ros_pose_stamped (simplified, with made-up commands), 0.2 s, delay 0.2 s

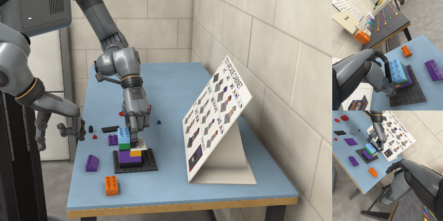R 418 -328 193, 0 0 -100, 64 76 0, 52, tips 17 0 124, 28 93 125, 6 44 75, -13 40 67. L 461 -66 103, 0 0 -100, -72 70 0, 38, tips 17 -9 118, 27 -81 116, 6 -45 64, -14 -43 56. Base. Camera 954 -977 617, -36 85 -39, 92 40 2
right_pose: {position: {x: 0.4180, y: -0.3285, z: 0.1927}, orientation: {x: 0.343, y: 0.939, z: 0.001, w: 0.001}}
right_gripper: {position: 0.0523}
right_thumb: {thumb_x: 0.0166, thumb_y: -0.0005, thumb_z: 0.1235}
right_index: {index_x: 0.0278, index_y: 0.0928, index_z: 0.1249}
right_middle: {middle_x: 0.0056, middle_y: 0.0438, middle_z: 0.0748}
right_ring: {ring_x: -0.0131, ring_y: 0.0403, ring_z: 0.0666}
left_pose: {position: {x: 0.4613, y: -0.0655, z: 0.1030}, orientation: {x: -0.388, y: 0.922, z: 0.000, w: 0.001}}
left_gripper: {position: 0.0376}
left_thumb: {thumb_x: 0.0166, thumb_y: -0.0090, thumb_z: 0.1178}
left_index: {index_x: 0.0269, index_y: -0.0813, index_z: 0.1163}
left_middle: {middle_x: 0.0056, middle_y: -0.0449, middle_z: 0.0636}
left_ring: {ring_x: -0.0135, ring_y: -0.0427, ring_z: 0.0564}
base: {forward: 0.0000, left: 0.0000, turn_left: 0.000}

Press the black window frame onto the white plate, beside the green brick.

right_pose: {position: {x: 0.4181, y: -0.3283, z: 0.1927}, orientation: {x: 0.343, y: 0.939, z: 0.001, w: 0.001}}
right_gripper: {position: 0.0529}
right_thumb: {thumb_x: 0.0168, thumb_y: -0.0012, thumb_z: 0.1237}
right_index: {index_x: 0.0279, index_y: 0.0929, index_z: 0.1248}
right_middle: {middle_x: 0.0056, middle_y: 0.0437, middle_z: 0.0744}
right_ring: {ring_x: -0.0132, ring_y: 0.0403, ring_z: 0.0667}
left_pose: {position: {x: 0.4616, y: -0.0650, z: 0.0916}, orientation: {x: -0.388, y: 0.922, z: 0.004, w: 0.001}}
left_gripper: {position: 0.0225}
left_thumb: {thumb_x: 0.0236, thumb_y: -0.0440, thumb_z: 0.1098}
left_index: {index_x: 0.0239, index_y: -0.0513, index_z: 0.1063}
left_middle: {middle_x: 0.0056, middle_y: -0.0450, middle_z: 0.0636}
left_ring: {ring_x: -0.0134, ring_y: -0.0427, ring_z: 0.0563}
